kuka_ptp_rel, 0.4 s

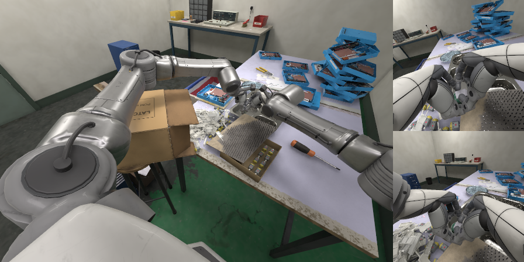R joints 78 15 -72 65 64 -36 69, 771 201 860, -15 58 -80, 97 26 0, 1, tips 18 43 123, 18 72 124, 7 48 71, -11 45 63. L joints 76 57 -78 77 -110 45 -114, 776 207 848, 8 -32 -94, -97 -24 0, 20, tips 14 -26 134, 16 -74 136, 7 -49 67, -11 -46 60. Torso joints 614. Camera 124 49 1315, 58 40 -71, 57 -82 0

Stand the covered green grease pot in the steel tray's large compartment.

R: GRIP(3.2)
R: SET_thumb({thumb_x -1.1, thumb_y -5.9, thumb_z 1.8})
R: SET_index({index_x -0.5, index_y 6.4, index_z 1.8})
R: SET_middle({middle_x 0.0, middle_y 0.0, middle_z -1.8})
L: GRIP(4.5)
